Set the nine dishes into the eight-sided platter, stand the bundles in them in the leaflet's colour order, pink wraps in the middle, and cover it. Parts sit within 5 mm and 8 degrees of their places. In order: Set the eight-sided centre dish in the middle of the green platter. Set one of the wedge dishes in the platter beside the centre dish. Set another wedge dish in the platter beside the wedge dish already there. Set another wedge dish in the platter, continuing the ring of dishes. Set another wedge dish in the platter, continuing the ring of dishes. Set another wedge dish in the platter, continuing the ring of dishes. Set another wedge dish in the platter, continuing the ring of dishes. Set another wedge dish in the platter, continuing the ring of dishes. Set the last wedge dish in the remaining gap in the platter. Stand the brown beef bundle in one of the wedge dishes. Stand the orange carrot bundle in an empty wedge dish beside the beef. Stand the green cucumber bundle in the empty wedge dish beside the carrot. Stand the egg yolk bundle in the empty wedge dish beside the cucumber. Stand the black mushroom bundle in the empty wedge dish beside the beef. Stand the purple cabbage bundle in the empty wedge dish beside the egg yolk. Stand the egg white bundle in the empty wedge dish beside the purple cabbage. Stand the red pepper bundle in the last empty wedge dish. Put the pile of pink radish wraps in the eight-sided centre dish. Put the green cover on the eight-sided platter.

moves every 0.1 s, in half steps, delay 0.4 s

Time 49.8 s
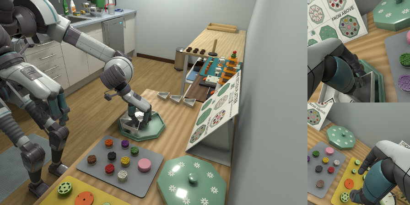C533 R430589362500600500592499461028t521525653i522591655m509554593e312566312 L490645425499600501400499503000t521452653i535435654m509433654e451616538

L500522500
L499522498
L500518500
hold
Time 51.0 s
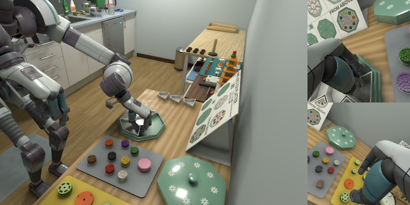C533 R430589362501600500592499461028t521525653i522591655m509554593e312566312 L490652425499600501400499500000t521452653i534434655m509432654e449619537

L500478500t500503500i500497500m500497500e508486499
L504456505t500501500m500498500e513476501
L526448524500504500500t500504500i500494500m500496500e517470522
L552456547500508500500t500507500i500491500m500493500e513470546
L578474567498510501500t500507500i499491500m500493500e507470570
L592490579499514503500e502470578
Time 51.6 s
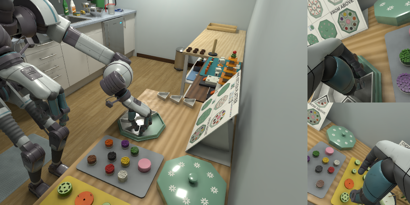C533 R430589362500600500592499461028t521525653i522591655m509554593e312566312 L490649425499600501400499500004t521455653i534431655m509429654e450618537

L596500586499514503500e497472582
L599500587498514501500e495474577
L597500588497514499500e493474571
L597500588497514499500e492474563
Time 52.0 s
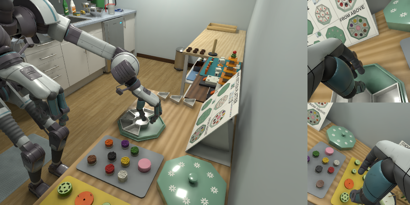C533 R430589362501600500592499461028t521525653i522591655m509554593e311566312 L502642436499600501400499506019t521462653i534422655m509422654e453612546

L599500587499514498500e493474554
L599500587500514500500e495476544
L598500585498514501500e497478537
L598500585497514499500e497478531
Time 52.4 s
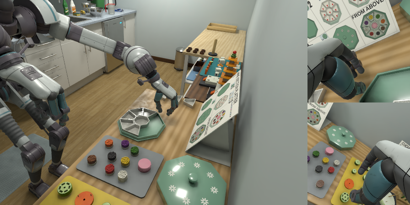C533 R430589362501600500592499461028t521525653i522591655m509554593e311566312 L523641454498600501401498517021t521463653i534421655m509421654e452606561

L599502587497514499500
L596500586499514498500
L587504578499514498500
L574508566499512498500
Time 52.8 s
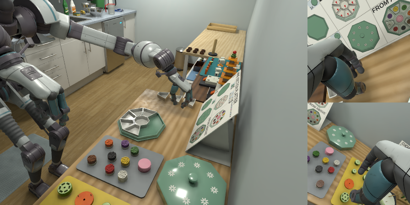C533 R430589362501600500592499461028t521525653i522591655m509554593e312567312 L543641472498600501404497528021t521463653i534421655m509421654e451600570

L550518543
L527524522499502498500
L508518505
L501506502
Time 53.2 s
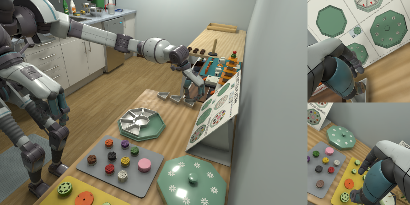C533 R430589362501600500592499461028t521525653i522591655m509554593e312566312 L563642489498600501407498538021t521463653i534421655m509421654e452596572

hold
hold
L500518500
L499534503t500498500i500502500m500502500e496506501
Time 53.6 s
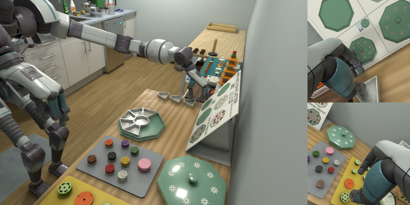C533 R430589362500600500592499461028t521525653i522591655m509554593e312566312 L568645494498600501408498539021t521463653i534421655m509421654e453597571

L497542503t500495500i500505500m500505500
L497534503
L496522501t500496500i500505500m500505500
Lt500496500i500505500m500505500
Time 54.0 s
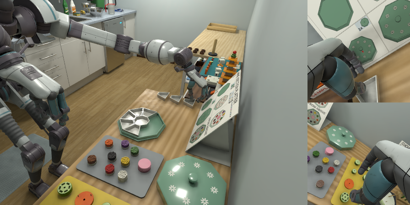C533 R430589362501600500592499461028t521525653i522591655m509554593e312566312 L568647494499600501408498539021t521463653i534421655m509421654e452597571

Lt500496500i500505500m500505500
Lt500496500i500505500m500505500
Lt500496500i500506500m500505500
Lt500496500i500506500m500505500
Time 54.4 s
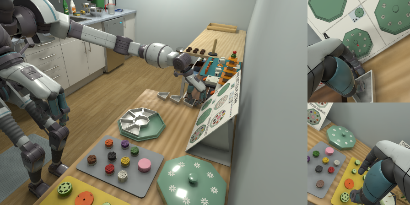C533 R430589362500600500592499461028t521525653i522591655m509554593e311566312 L567653494499600501408498539010t521458653i534426655m509427655e451599571

Lt500500499i500501499m500501499
Lt501489496i499504497m499504497
L500502500t503479492i498509496m499509495
Lt504472489i497512495m499512494
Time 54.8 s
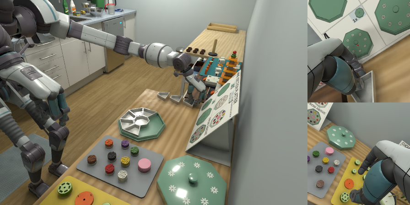C533 R430589362501600500592499461028t521525653i522591655m509554593e311566312 L567653494499600501408498539001t521454653i534432655m509432655e451599571

L500496500t503474490m499512494
L500478500i497513495m499512494
L499458498500498500500
L488442490500494500500
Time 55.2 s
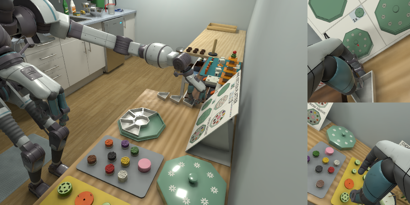C533 R430589362500600500592499461028t521525653i522591655m509554593e311566312 L567654494499600501408498539000t521452652i534433654m509433654e451599571

L472438476500490500500
L447454456500480500500
L425474436501470502500e499502503
L410492425501464502500e500512489
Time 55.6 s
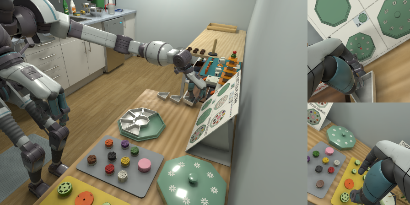C533 R430589362500600500592499461028t521525653i522591655m509554593e311566312 L566646493499600501407499537000t521451653i534434654m510433654e452597572

L406498420501462502500e504520475
L403502419503462501500e505524462
L406502420503462501500e508526448
L406498420501462502500e510526436
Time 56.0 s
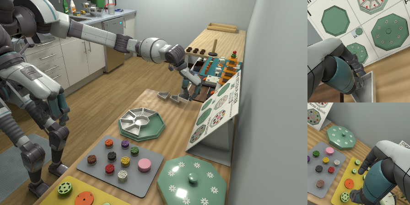C533 R430589362500600500592499461028t521525653i522591655m509554593e312566312 L554639483499600500402499522000t521451653i534434654m510433654e451597574

L406502420501464502500e511530427
L415506427503468501500e509528426
L428510439503472503500e506524431
L452516458503480503500
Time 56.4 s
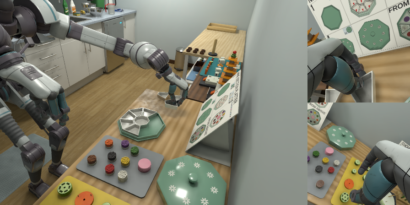C533 R430589362500600500592499461028t521525653i522591655m509554593e312566312 L535639467499600499400499494000t521451653i534434654m510433654e452602567

L474524478503490501500
L490520491501496502500
hold
hold
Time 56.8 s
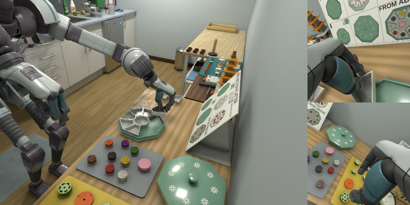C533 R430589362500600500592499461028t521525653i522591655m509554593e312566312 L518640453499600499404499472000t521451653i534434654m510433654e453608554

hold
L500508500502500499500
L500518500503498497500
L500524500
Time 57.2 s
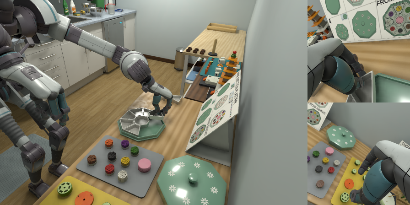C533 R430589362500600500592499461028t521525653i522591655m509554593e312566312 L516643451498600499405498469000t521451653i534434654m510433654e453610550

L500522500
L501522502
L500520500
L500512500
